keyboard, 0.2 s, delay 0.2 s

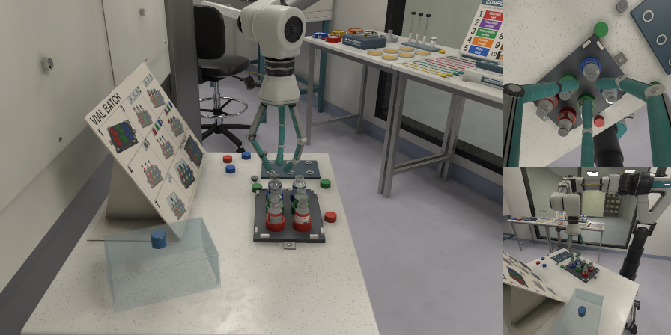R 53 431 877, 0 100 -1, 94 0 33, 28, tips 0 -20 199, 18 10 200, -17 10 200. Base. Camera 536, -1 45 90, 100 1 0

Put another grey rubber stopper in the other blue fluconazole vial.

> a13 f22 w32
